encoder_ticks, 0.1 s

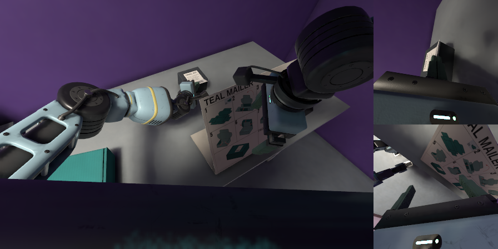R joints 135 45 -105 134 97 -77 4, 360 -158 281, 16 4 -99, 98 -12 15, 110. L joints 93 2 -123 55 -19 -38 57, 713 -23 90, 90 -35 -25, -33 -17 -93, 0. Torso joints 466. Base. Head 2 56. Camera 146 3 592, 56 2 -83, 4 -100 0
3585,2559,852,3578,3148,1167,2098,110,3112,2073,651,2678,1828,1621,2697,0,466,0,0,2048,2072,2682

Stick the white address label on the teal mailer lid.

3584,2558,852,3580,3148,1167,2100,110,3158,2106,642,2759,1868,1597,2676,0,466,0,0,2048,2072,2682
